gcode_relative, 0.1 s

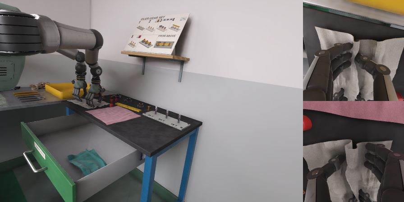R 610 34 807, -2 0 -100, -100 7 2, 43, tips 0 -28 143, 23 33 146, 0 33 146, -23 31 146. L 619 197 807, -2 1 -100, 100 -8 -2, 4, tips 0 10 143, 23 -12 146, 0 -11 146, -23 -12 146. Base. Camera -159 -790 1153, 87 43 -25, 47 -88 11

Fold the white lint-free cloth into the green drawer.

T1 G91 G1 X0.0 Y0.0 Z0.0 A0.0 B0.0 C0.0 S64.7
T1 M100 (thumb) 0.0 -1.4 0.5
T1 M100 (index) 0.0 1.3 0.2
T1 M100 (middle) 0.0 1.7 0.4
T1 M100 (ring) 0.0 2.2 0.4
T2 G91 G1 X0.0 Y0.0 Z0.0 A0.0 B0.0 C0.0 S9.1
